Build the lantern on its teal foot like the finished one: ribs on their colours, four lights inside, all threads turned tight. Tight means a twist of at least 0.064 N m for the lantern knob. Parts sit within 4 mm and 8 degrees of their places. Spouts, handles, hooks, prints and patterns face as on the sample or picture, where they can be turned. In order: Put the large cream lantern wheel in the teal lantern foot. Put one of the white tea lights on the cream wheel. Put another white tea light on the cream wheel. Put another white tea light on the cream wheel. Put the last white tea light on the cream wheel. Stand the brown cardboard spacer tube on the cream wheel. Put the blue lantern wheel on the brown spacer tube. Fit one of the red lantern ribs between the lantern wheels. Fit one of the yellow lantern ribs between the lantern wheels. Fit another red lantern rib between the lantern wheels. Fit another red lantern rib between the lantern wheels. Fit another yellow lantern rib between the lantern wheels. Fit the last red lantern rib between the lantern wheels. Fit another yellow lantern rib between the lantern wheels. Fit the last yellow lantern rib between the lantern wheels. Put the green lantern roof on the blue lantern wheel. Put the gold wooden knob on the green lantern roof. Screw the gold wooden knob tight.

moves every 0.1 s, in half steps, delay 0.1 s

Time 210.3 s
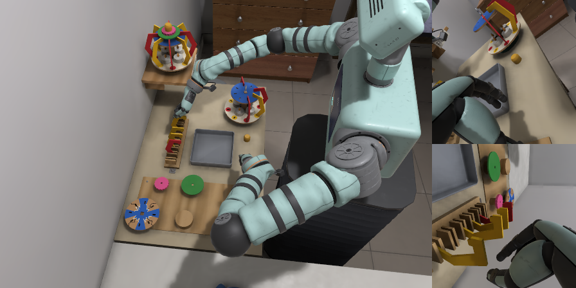C554 R461733452433574507490500401006t512526604i513553606m505536562e556687500 L526745394500600500527500404065t513500605i518422606m504422605e509668309

R504520499i501493499
R504514499t500504500i501493499
R502506500t500504500i501495499
R502500500t499504500
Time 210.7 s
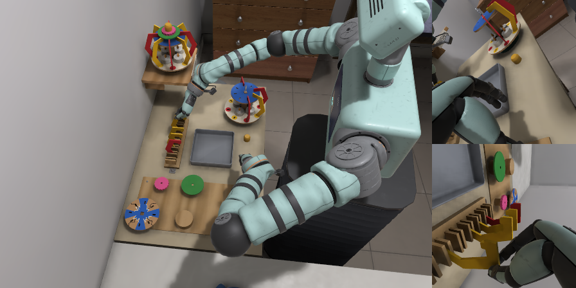C554 R461738452433574507490500401000t513530605i514545605m505536562e557690499 L526745394500600500527500404065t513500605i518422606m504422605e509668309

Rt500503499
Rt501506497i501494497m500500498
Rm500500497
Rt501507498i501493498
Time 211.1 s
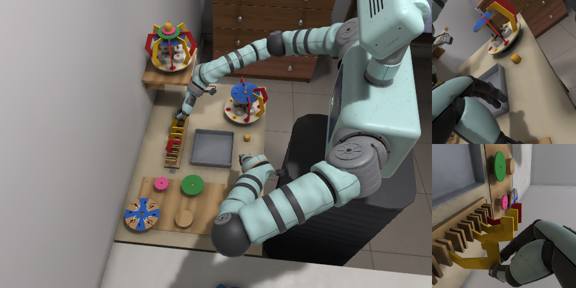C554 R461738452434574507490500401000t513531604i514544605m505536561e557690499 L526745394500600500527500404065t513500605i518422606m504422605e509668309

Rm500500497
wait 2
Rm499499499
Rm499499499
hold
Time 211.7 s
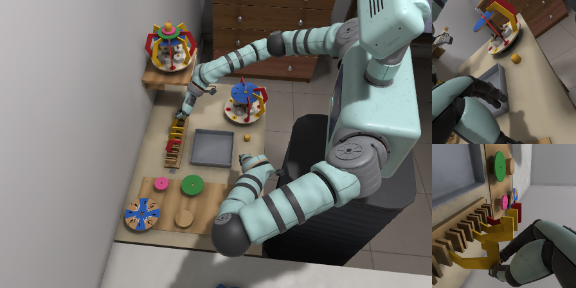C554 R461738452433574507490500401000t513531604i514544605m504536557e557690499 L526745394500600500527500404065t513500605i518422606m504422605e509668309

Rm500499499
Rm500499499
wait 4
R502488500
R502478500
R502462500
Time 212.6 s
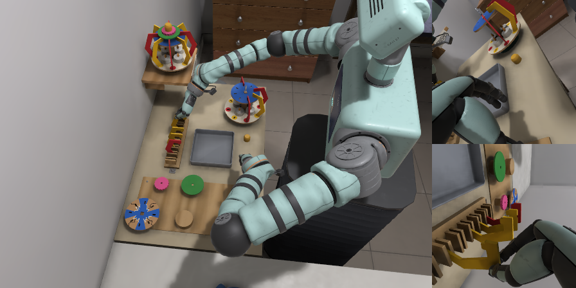C554 R461737452434574507490500401000t513531604i514544605m504535556e557690499 L526745394500600500527500404065t513500605i518422606m504422605e509668309

R507448503
R519444512500504500500
R536450523500510500500
R558462541498518500500
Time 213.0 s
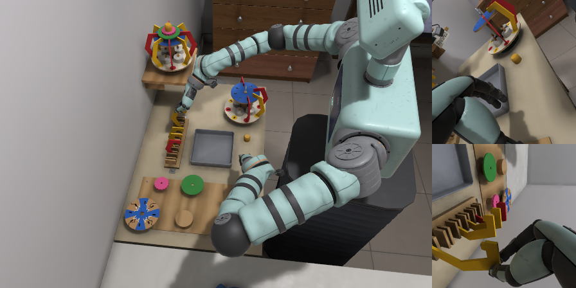C554 R462728454434574508488500401000t513531604i514544605m504535556e558685504 L526745394500600500527500404065t513500605i518422606m504422605e509668309

R578474555498524500500
R587484561498526500500
R592492564498528500500
R592498566498528500500
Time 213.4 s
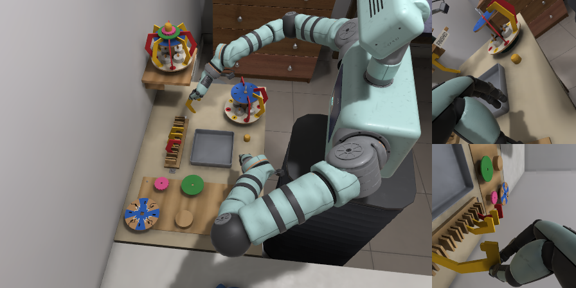C554 R478722465435574518472499404000t512531604i514544606m504535556e573681517 L527745394500600500527500404065t513500605i518422606m504422605e509668309

R592504564498528500500
R592510564498528500500
R590514564498528500500e605504514
R582522558500526500500
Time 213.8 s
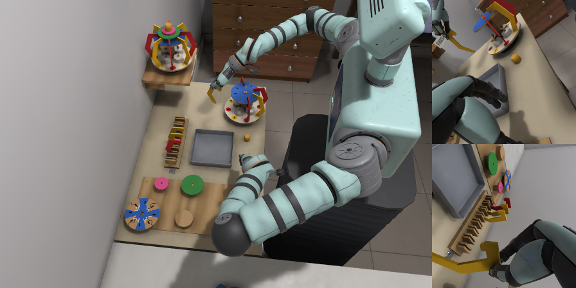C554 R498723479440574530452497412000t512531604i514544606m504535556e596681525 L527745394500600500527500404065t513500605i518422606m504422605e509668309

R570528550500522500500
R548524534500516500500
R527518519500510500500
R512508508500506500500
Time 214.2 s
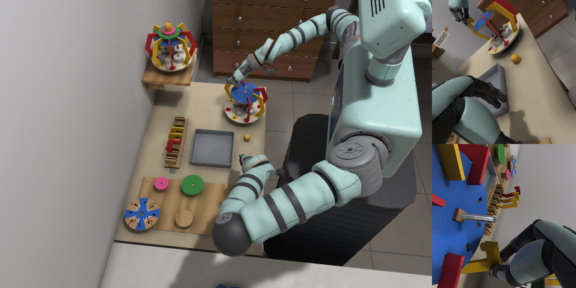C554 R513728491446574539439496421000t512531604i514544606m504535556e614682525 L527745394500600500527500404065t513500605i518422606m504422605e509668310

hold
R502498498
hold
hold
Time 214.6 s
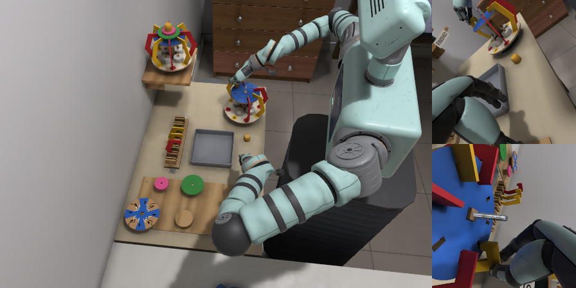C554 R514730492447575540437496423000t512531604i514544606m504535556e616683524 L526745394500600500527500404065t513500605i518422606m504422605e509668310

R502498500497500503500
R502498500493500506500
R502498498492500508500
R502498498491500506500
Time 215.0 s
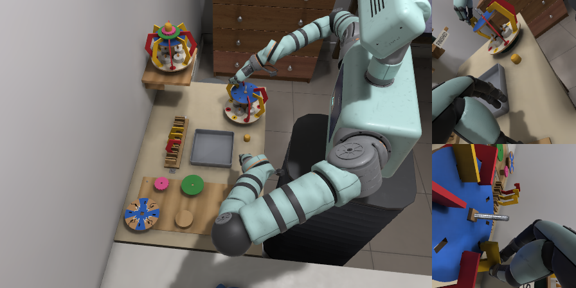C554 R514730492445574537437492423000t512531604i514544606m504535556e617683524 L527745394500600500527500404065t513500605i518422606m504422605e509668310

R502500500495500503500
hold
hold
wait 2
R501496496
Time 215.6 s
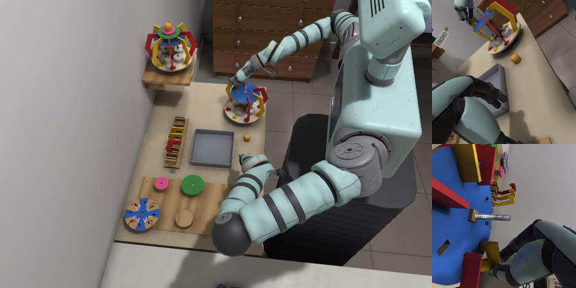C554 R514730492443574535437488423000t512531604i514544606m504535556e618684524 L527745394500600500527500404065t513500605i518422606m504422605e509668310

R501498496
R502500498
R502504500
R502506498
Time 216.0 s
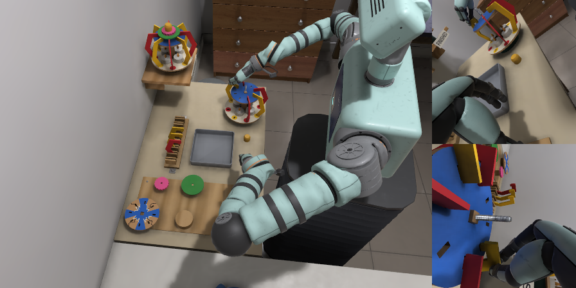C554 R514731491443574535437488423000t512531604i514544606m504535556e618684523 L527745394500600500527500404065t513500605i518422606m504422605e509668310

R502506498
hold
R500502500
hold
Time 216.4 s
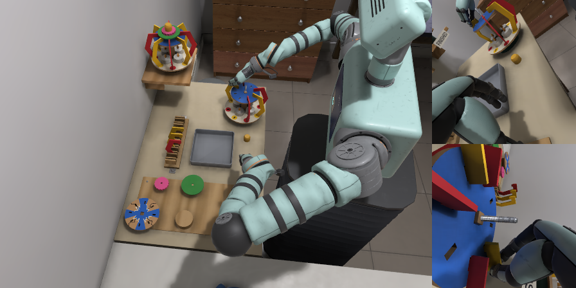C554 R514732491443574535437488423000t512532604i514544606m504535556e618685523 L527745394500600500527500404065t513500605i518422606m504422605e509668310

R502500500
hold
Rt501505499i500495499m500500499
Rt500502500i500498500
R500496500t500499500i501500500m500500501
Rt500498500i500501500m500500501
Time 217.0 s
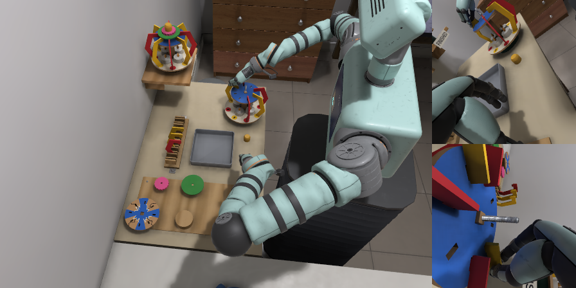C554 R514732491443574535437488423000t511532604i514545606m504535555e618685523 L527745394500600500527500404065t513500605i518422606m504422605e509668310

Rt501498500i500502500
Rt501498500i500504500
R502496498t501495500i499510500m500500501
R502490498t501495499i498513499m501501503
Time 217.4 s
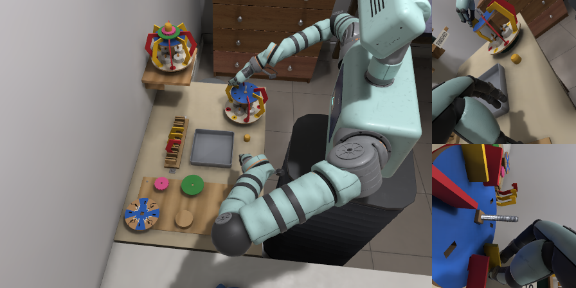C554 R514732491443574535437488423000t512528605i515543606m504535556e618685523 L527745394500600500527500404065t513500605i518422606m504422605e509668310

R502484498t501497500i499508499m501501504
R499476494500498500500t501500500i499503500
R493468487500496498500m500501503
R475466469499492494500
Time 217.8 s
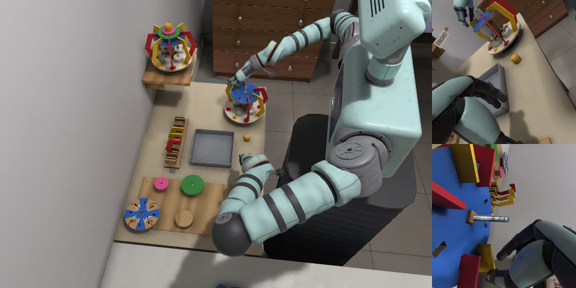C554 R514729491443574534438488423008t513524605i513554605m505535560e617684524 L527745394500600500527500404065t513500605i518422606m504422605e509668310

R455468446496486491500t500501500
R441476427493480487500
R431484417494478483500m500500501
R427490411494478483500e380510475
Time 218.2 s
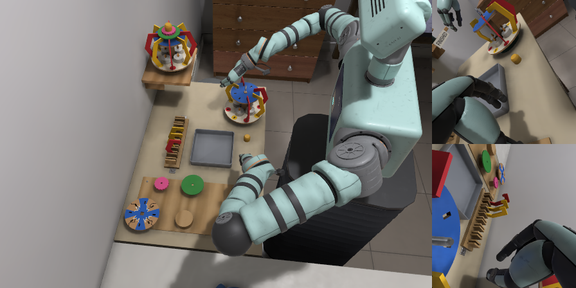C554 R505724480445579527445489417006t513526605i513553606m505536562e602681525 L527745394500600500527500404065t513500605i518422606m504422605e509668310

R427494410494478483500e384512464
R429496409496476482500e383506454
R429498411499476484500
R427502412499478484500
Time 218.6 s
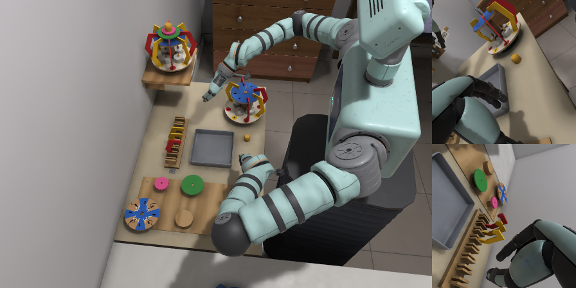C554 R488723460453587515458493409006t513526605i513553606m505536562e576682518 L526745394500600500527500404065t513500605i518422606m504422605e509668310

R427506412499478484500
R427510412499478484500
R428514413499478484500
R433520418500480484500
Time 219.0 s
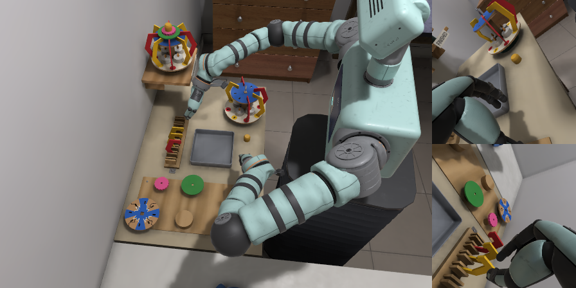C554 R472726441463593507474497403006t513526605i513553606m505536562e553681500 L526745394500600500527500404065t513500605i518422606m504422605e509668310

R441526427501482485500
R457524446502486489500
R477518468501492494500
R491510488
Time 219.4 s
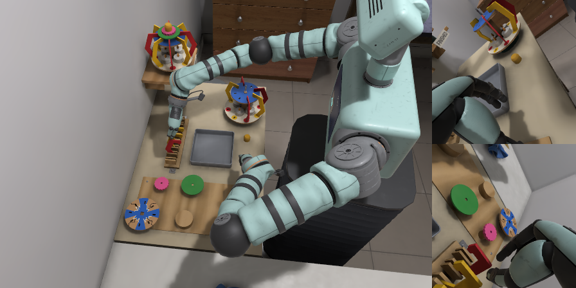C554 R459731425474596503488500401006t513526605i513553606m505536562e537679474 L526745394500600500527500404065t513500605i518422606m504422605e509668309

hold
hold
hold
hold
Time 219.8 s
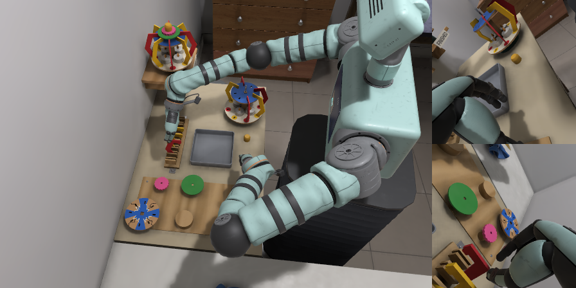C554 R457733423474597503490500401006t513526605i513553606m505536562e536679469 L527745394500600500527500404065t513500605i518422606m504422605e509668309

hold
hold
R505496503
hold
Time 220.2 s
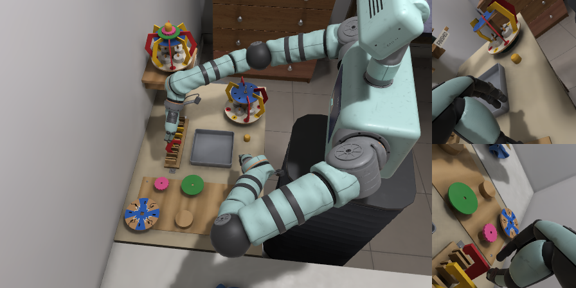C554 R457733423474597503489500401006t513526605i513553606m505536562e536679469 L526745394500600500527500404065t513500605i518422606m504422605e509668309

hold
hold
R504508499t500505500i501494500
R504518499
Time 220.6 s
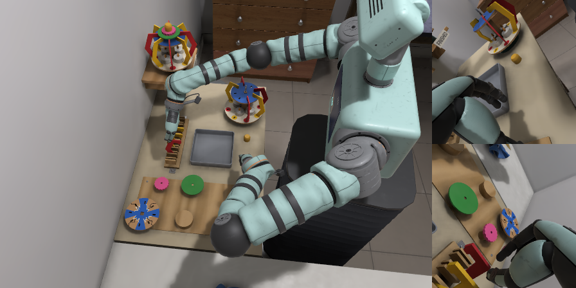C554 R457733423474597503489500401006t513526605i513553606m505536562e536679470 L526745394500600500527500404065t513500605i518422606m504422605e509668309

R502518502t500505500i501493500
R502514502t500505500i501494499
Rt500505500i501494499
Rt500501499i500498499
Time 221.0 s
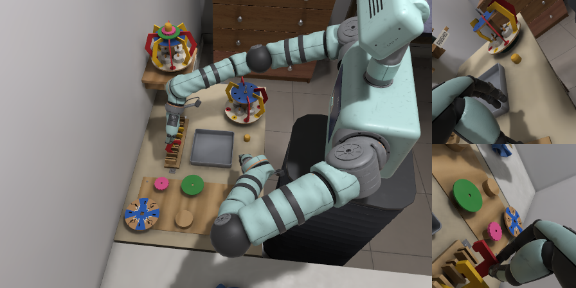C554 R457738423474597502489500401000t513531605i514545606m505536562e536681467 L526745394500600500527500404065t513500605i518422606m504422605e509668309

Rt500505498i500495498m500500499
Rt501507497i501493497m500500497
hold
Rm500500497
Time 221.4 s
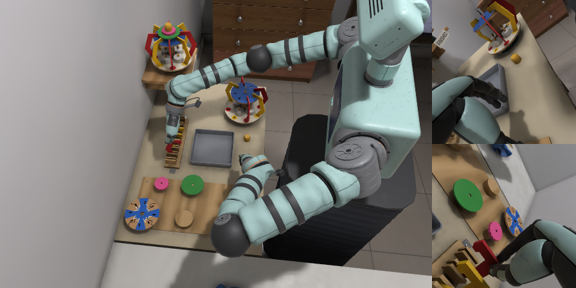C554 R457738423474597503489500401000t513532604i514544605m505536561e536681467 L526745394500600500527500404065t513500605i518422606m504422605e509668309

Rm500500497
hold
Rm499499498
hold
hold
Rm500499499
hold
Rm500499499
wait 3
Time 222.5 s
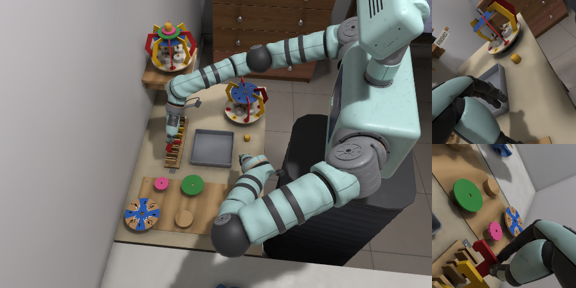C554 R457738423474597503489500401000t513532604i514544605m505535556e536681467 L526745394500600500527500404065t513500605i518422606m504422605e509668309

hold
R504488501
R504476501
R504460501
R504446499
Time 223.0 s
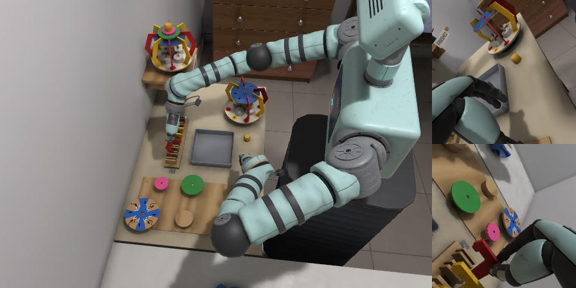C554 R457735423474597503489500401000t513532604i514544605m504534556e536680469 L526745394500600500527500404065t513500605i518422606m504422605e509668309

R512434491500498500500
R524428489500496500500
R542426495500494500500
R561430509498494500500e517476570
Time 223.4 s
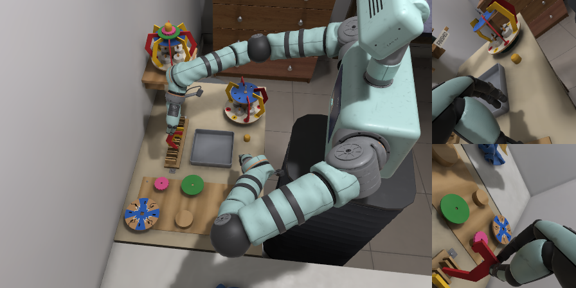C554 R461720421474597502491500400000t513532604i514544605m504534556e536676475 L526745394500600500527500404065t513500605i518422606m504422605e509668309

R574448537498494498500
R579466562498494498500
R577484579498494498500
R573500588498492498500
